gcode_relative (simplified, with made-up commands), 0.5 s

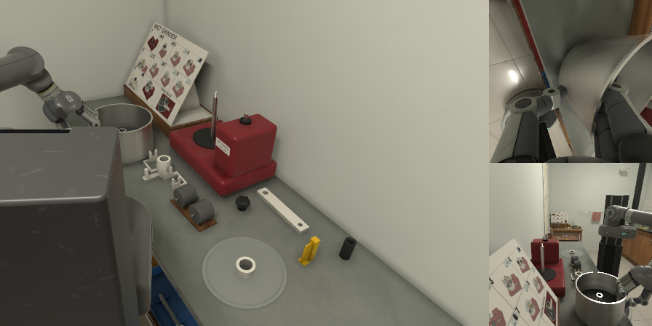R 706 100 64, 10 -48 -87, 18 -85 49, 1, tips 0 -18 174, 30 11 177, 0 6 176, -30 11 178. Base. Camera -336 -137 691, 79 -23 -57, -20 -97 12

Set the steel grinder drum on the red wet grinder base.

G91 G1 X0.4 Y0.6 Z28.0 A-4.4 B-0.9 C0.0 S0.0
